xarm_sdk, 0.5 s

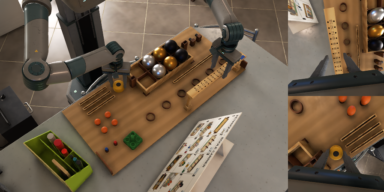R 480 -152 942, -1 0 -100, -71 -70 1, 56. L 799 212 1063, 0 0 -100, -100 1 0, 62. Base. Camera 1197 -598 2181, -40 34 -85, 65 76 0
right.set_servo_cartesian([479.6, -152.4, 942.0, 179.7, 0.1, -45.6])
right.set_gripper_position(370)
left.set_servo_cartesian([799.2, 212.2, 1062.9, 179.9, 0.1, -90.8])
left.set_gripper_position(413)
base.move(0.0, 0.0, 0.0)

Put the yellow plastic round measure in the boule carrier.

right.set_servo_cartesian([479.2, -142.7, 1019.8, 179.7, 0.2, -45.6])
right.set_gripper_position(303)
left.set_servo_cartesian([799.2, 212.3, 1062.9, 179.9, 0.1, -90.8])
